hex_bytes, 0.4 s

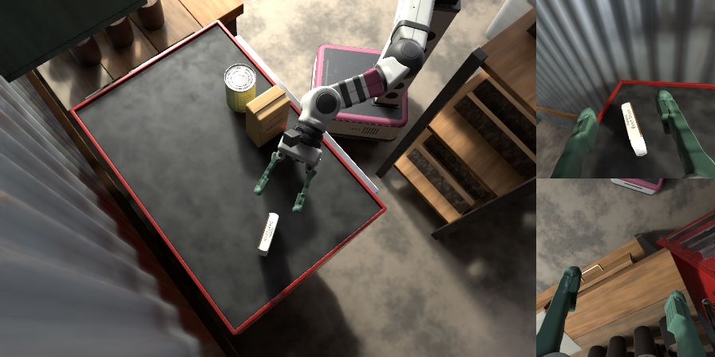R -44 909 1095, 0 100 0, -11 0 -99, 100. L 58 874 260, -40 33 -86, -91 -1 42, 70. Camera 1030, 4 95 32, 100 -4 0

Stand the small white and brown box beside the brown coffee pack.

8008008008008008000006487DF89B8588967F74CE
